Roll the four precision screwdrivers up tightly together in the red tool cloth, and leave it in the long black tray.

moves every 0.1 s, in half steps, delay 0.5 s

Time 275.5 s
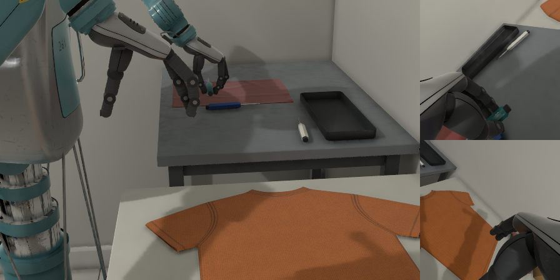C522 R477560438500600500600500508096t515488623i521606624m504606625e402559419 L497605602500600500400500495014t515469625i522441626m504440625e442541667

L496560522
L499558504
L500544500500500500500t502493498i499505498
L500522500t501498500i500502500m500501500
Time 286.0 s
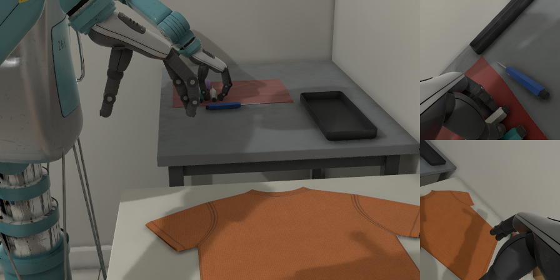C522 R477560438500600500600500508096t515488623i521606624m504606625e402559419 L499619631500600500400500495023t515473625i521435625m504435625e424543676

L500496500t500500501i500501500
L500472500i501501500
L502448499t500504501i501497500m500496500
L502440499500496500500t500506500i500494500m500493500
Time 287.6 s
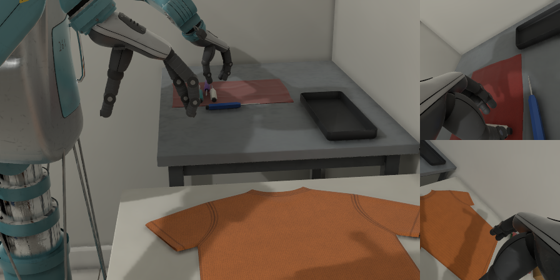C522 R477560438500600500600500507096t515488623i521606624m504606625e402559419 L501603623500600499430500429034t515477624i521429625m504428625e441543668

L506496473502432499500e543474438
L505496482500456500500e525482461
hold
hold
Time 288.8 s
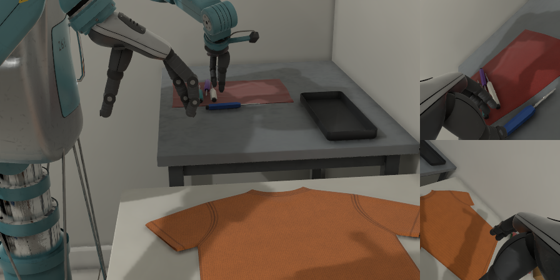C522 R477560438500600500600500508096t515488623i521606624m504606625e402559419 L503605612500600500516500401033t515477624i521429625m504429625e463542641

hold
hold
Lt500498500i500503500m500503500
Lt500496500i500505500m500505500
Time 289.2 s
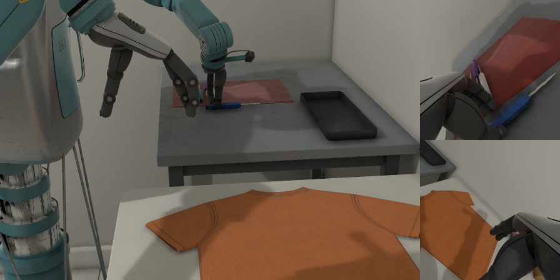C522 R477560438500600500600500508096t515488623i521606624m504606625e402559419 L501618613500600500515500401030t515476624i521431625m504430625e464543641

Lt500495500i500505500m500505500
Lt500495500i500505500m500505500
Lt500495500i500505500m500505500
Lt500495500i500506500m500505500
Lt500495500i500506500m500505500
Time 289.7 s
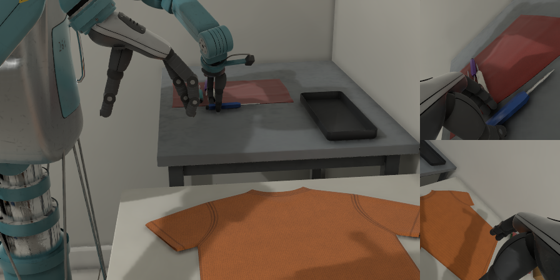C522 R477560438500600500600500508096t515488623i521606624m504606625e402559419 L501619613500600500515500401029t515475624i521431625m504431625e463545640

Lt500499500m500501500
Lt500495498i500503499m500501499
Lt501490497i499505498m500502498
hold
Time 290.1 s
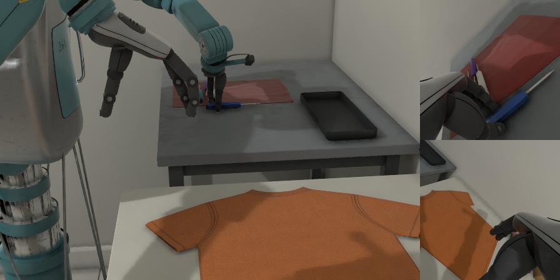C522 R477560438500600500600500508096t515488623i521606624m504606625e402559419 L501619613500600500515500401018t515470625i521437626m504437625e463545640

Li499506498m500504499
hold
hold
L500478500
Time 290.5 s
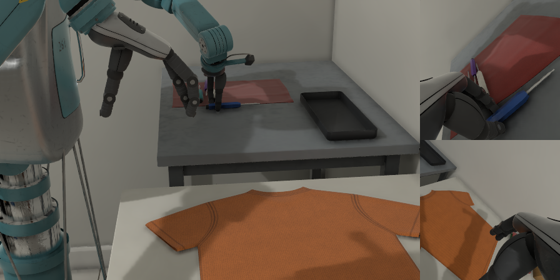C522 R477560438500600500600500508096t515488623i521606624m504606625e402559419 L501619613500600500515500401015t515470625i521441626m504440626e463545640

L499454503500502500500
L501436508500506500500
L502436518500516500500e494446527
L503454543500540500500e480436548
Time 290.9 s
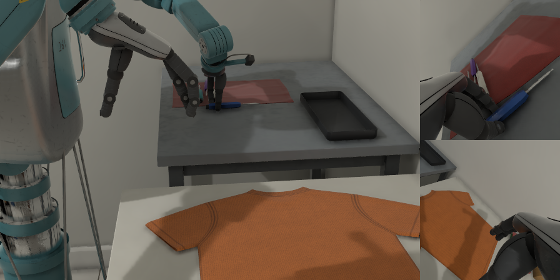C522 R477560438500600500600500508096t515488623i521606624m504606625e402559419 L501619613500600500515500401014t515469624i521441626m504440625e463545640

L503476568501562502500e458448572
L501492582501572502500
L501498582500574500500
L501500582500574500500
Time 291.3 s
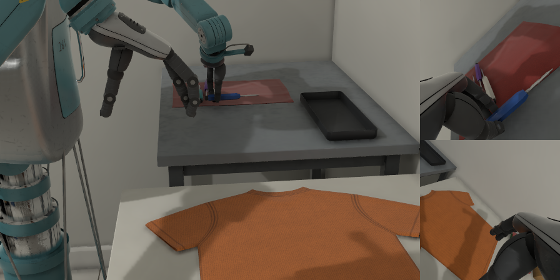C522 R477560438500600500600500508096t515488623i521606624m504606625e402559419 L500613614500600500514500401014t515469625i521441626m504440625e463541643

L501500582500574500500
L501500582500576500500
L503500581500576500500
L503500583498576501500
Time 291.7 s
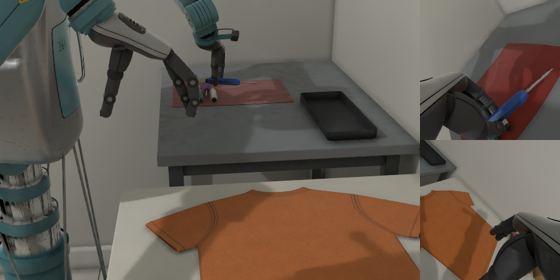C522 R477560438500600500600500508096t515488623i521606624m504606625e402559419 L501605626500600500474500403014t515469625i521441626m504440625e455530656

L501504584498574501500
L501512575497568499500
L503522564499558498500
L504542541499536498500t500491498m500502499
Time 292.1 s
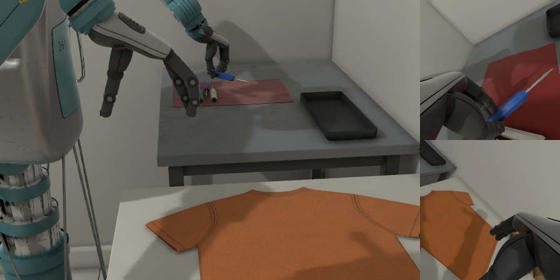C522 R477560438500600500600500508096t515488623i521606624m504606625e402559419 L501605641499600500432500426014t515469625i521441626m504440625e434528673

L502558520499516498500
L500556506
L501542502t500493498i500504498
L499522498t500498500i500501500m500501500
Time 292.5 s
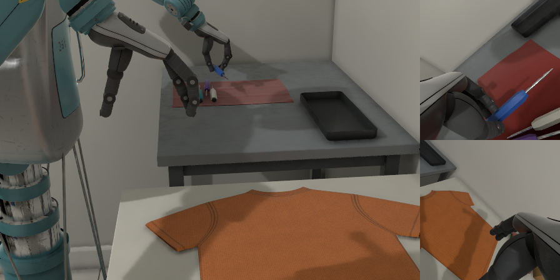C522 R477560438500600500600500508096t515488623i521606624m504606625e402559419 L501606660499600500402499478014t515469625i521441626m504440625e416529681

L500508500t500501500i500499500m500499500
Lt500501500i500499500
L500502500t500502500i500498500m500498500
Lt500502500i500497500m500497500
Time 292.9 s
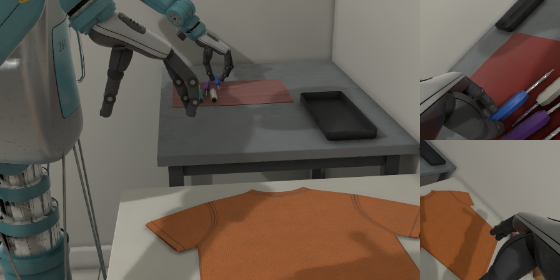C522 R477560438500600500600500508096t515488623i521606624m504606625e402559419 L502615666500600499400500495014t515469625i521441626m504440625e417531680

Lt500503500i500496500m500496500
Lt501503499i500496500m500496500
Lt501502499i500495500m500496500
Lt501501500i500495500
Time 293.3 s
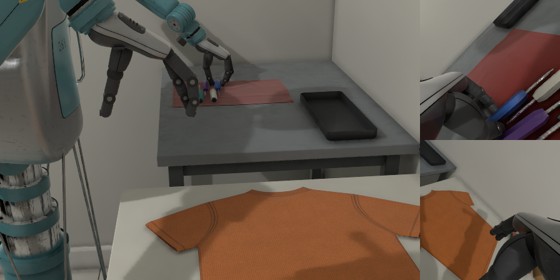C522 R477560438500600500600500508096t515488623i521606624m504606625e402559419 L502619666500600499400500495016t515470625i521440626m504439626e418532680

Lt500499500
Lt500497500i500501500m500501500
Lt500494498i500505499m500503499
Lt500493498i500506499
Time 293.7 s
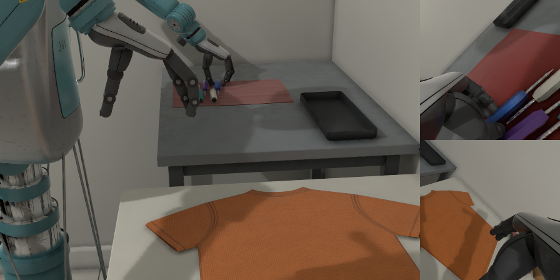C522 R477560438500600500600500508096t515488623i521606624m504606625e402559419 L502619666500600500400500495021t515472624i521437625m504436625e418532680

Li500505499
Lt500497500
L500494500
L500470500t500500501i500499500m500499500
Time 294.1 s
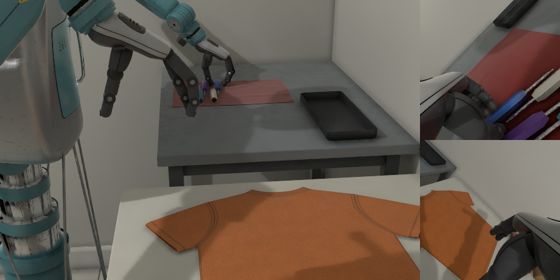C522 R477560438500600500600500508096t515488623i521606624m504606625e402559419 L502619666500600500400500495024t515472624i521434625m504434625e418532680

L497442497t500505501i500495501m500496501
L479432486t500508501i500492501m500494501
L457438472m500494501
L431460453t500505500
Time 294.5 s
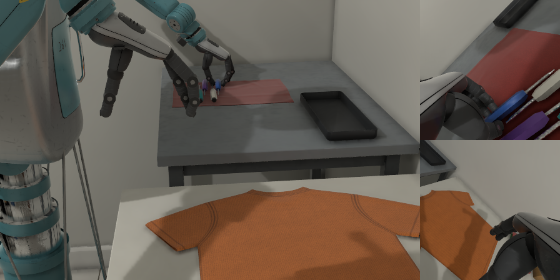C522 R477560438500600500600500508096t515488623i521606624m504606625e402559419 L502619666500600500400500495016t515468623i521438624m504436624e418532680

L409480438m500499500
L401490433
L406492435
L441496458
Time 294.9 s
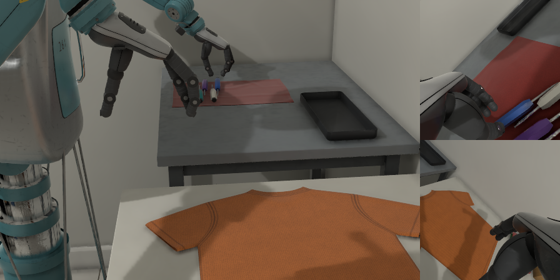C522 R477560438500600500600500508096t515488623i521606624m504606625e402559419 L500609664500600500400500495024t515472624i521434625m504433625e413530682

hold
hold
hold
L504532501
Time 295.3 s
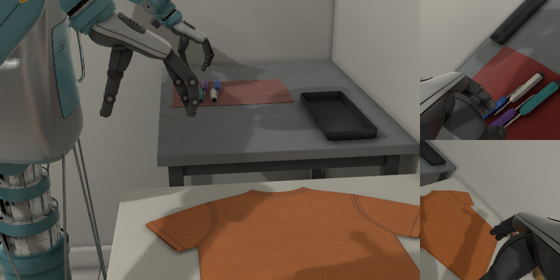C522 R477560438500600500600500508096t515488623i521606624m504606625e402559419 L483603653501600500400501495032t515476624i521430626m504430625e397531683

L509562501
L511570501
L509560501
L504546501
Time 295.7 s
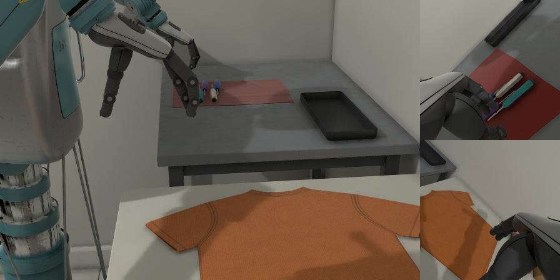C522 R477560438500600500600500508096t515488623i521606624m504606625e402559419 L475603647500600500400500495032t515477624i521430626m504430625e391532683

L500536500
L500520500
hold
L498510501501500502500t500496500i501504500m500505500
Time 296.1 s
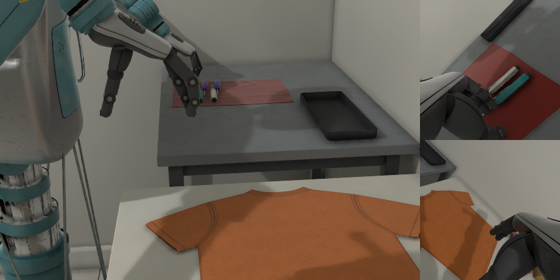C522 R477560438500600500600500508096t515488623i521606624m504606625e402559419 L477613648500600500400500495032t515477624i521430626m504430625e398532683

hold
Li500504500
Lt501496500i500504500m500505500
Lt501496500i500504500m500505500
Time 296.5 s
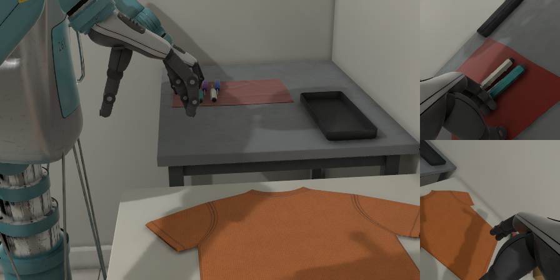C522 R477560438500600500600500508096t515488623i521606624m504606625e402559419 L478619648500600500400500495032t515477624i521431625m504430625e402533683

Lt501496500i500505500m500505500
Lt500496500i500505500m500505500
Lt500496500i500505500m500505500
Lt500496500i500501500m500505500
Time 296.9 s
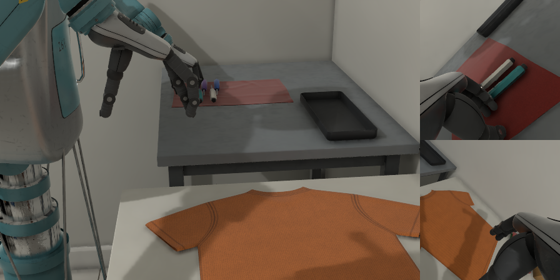C522 R477560438500600500600500508096t515488623i521606624m504606625e402559419 L478619647500600500400500495026t514475624i521434625m504434625e403533683

L494512502501500502500t500495500i500499500m500505500
Lt500495500m500506500
Lt501495500m500506500
Lt501494500m500501500
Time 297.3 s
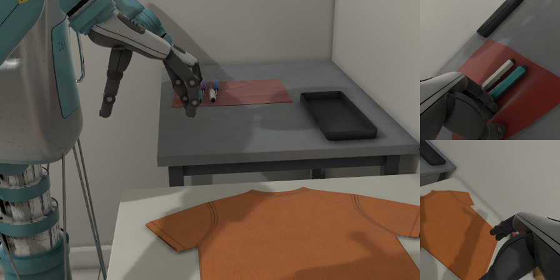C522 R477560438500600500600500508096t515488623i521606624m504606625e402559419 L478619647501600500400501495019t515472624i521437626m504440625e403533683

Lt501494500
Lt501498499i500501500m500502499
L499512504t502489496i500507498m501506498
Lt503480492i500514495m501510496
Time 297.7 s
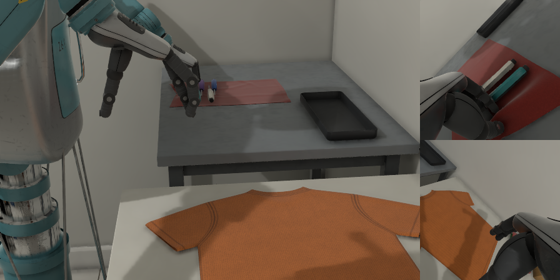C522 R477560438500600500600500508096t515488623i521606624m504606625e402559419 L478619647501600500400501495012t514468625i521438625m504445626e402533683

Lt503475490i499516494m501510496
hold
Lt502480491i499510496
Li500511495
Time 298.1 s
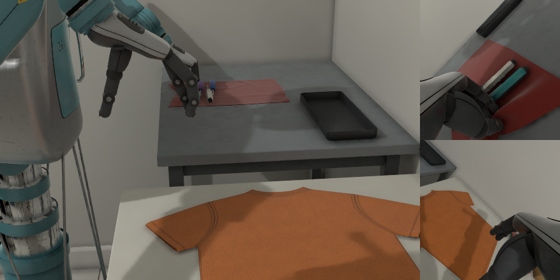C522 R477560438500600500600500508096t515488623i521606624m504606625e402559419 L477619647500600500400500495008t514465625i521438625m504446626e402533683

Lt502480491m500509496
hold
hold
Lt502479491
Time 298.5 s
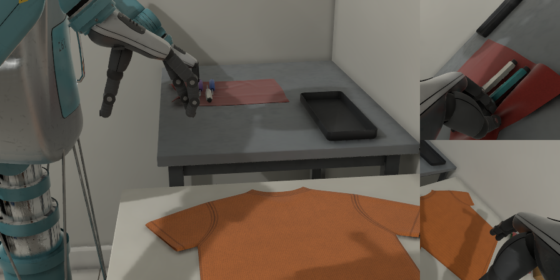C522 R477560438500600500600500508096t515488623i521606624m504606625e402559419 L478619647500600500400500495000t516459623i520445624m504450624e403533683

hold
hold
hold
L506482505499500511500i499512495
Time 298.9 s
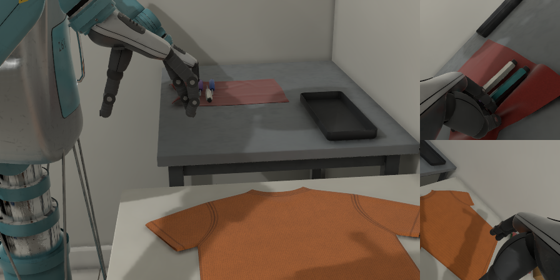C522 R477560438500600500600500508096t515488623i521606624m504606625e402559419 L478619647500600500400500495000t516458623i521445624m503451624e403533683

L518456505500500519500
L543444503500500525500m502508496
L558452503499500530500i498513495m502508496
L572466502498500534500
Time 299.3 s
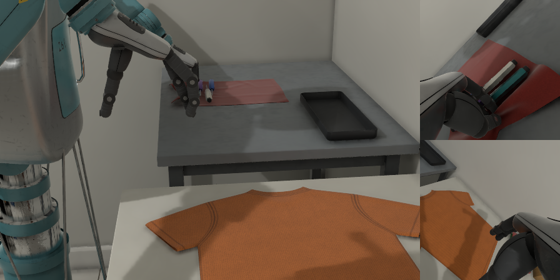C522 R477560438500600500600500508096t515488623i521606624m504606625e402559419 L478619647500600500400500495000t516458623i521444624m503451624e403533683

L578480502498500534500
L578498501498500532500e616484457
L576514501499500530500
L570528501498500521500
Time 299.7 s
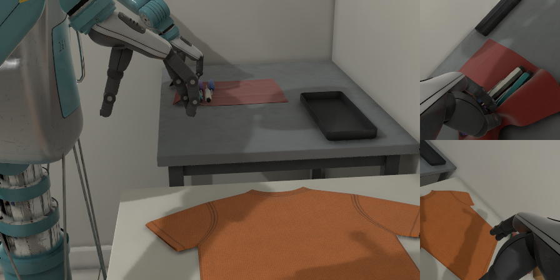C522 R477560438500600500600500508096t515488623i521606624m504606625e402559419 L481613648489599500401489495000t517458623i522444624m503451625e406531683

L559536500500500513500
L534524502t500488495i500507497m500502498
L511510503t499504500i500496500m499490500
L501502502t498515501i500489501m499483501
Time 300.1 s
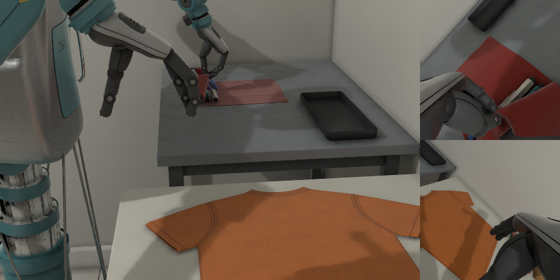C522 R477560438500600500600500508096t515488623i521606624m504606625e402559419 L496608649465594498406465496000t517458623i521444624m505451625e428528677

L498500501500498500500t498518502i500488501m500485500
L500500500m500488500
L500500500500500500500m500495500
Lt500502500i500499500
